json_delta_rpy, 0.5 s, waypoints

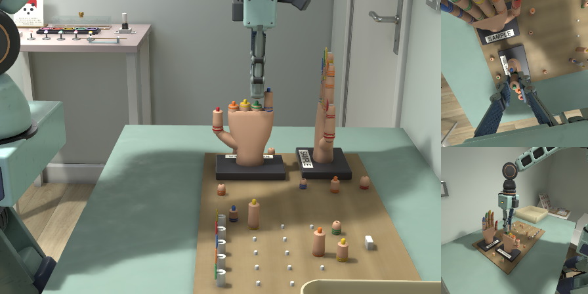R 440 328 194, 0 0 -100, 7 -100 0, 18. Base. Camera 456 -952 546, -6 93 -35, 100 7 0

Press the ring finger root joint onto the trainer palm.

{"arm": {"position": {"x": 0.1, "y": 0.3, "z": -18.6}, "grip": 0.00}, "base": {"forward": 0.0, "left": -0.1, "turn_left": 0.0}}
